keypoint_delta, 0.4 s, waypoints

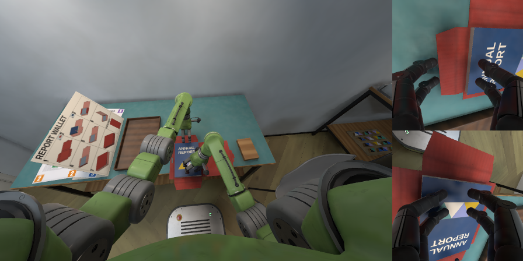R -27 706 242, -40 91 -13, -86 -42 -30, 31, tips 18 -23 146, 18 24 146, -18 24 146, -18 -24 147. L -60 708 446, 2 96 -26, 8 -26 -96, 66, tips 19 41 147, 18 -41 147, -18 -40 147, -18 41 146. Base. Head -5 55. Camera 745, 0 82 57, 100 0 0

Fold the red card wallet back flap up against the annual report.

R502508499514506504489494495t500486503i500500500m500500500r500490502 L501514493501499496500501505i500500501m500500500r500500500 B500500500 E500500
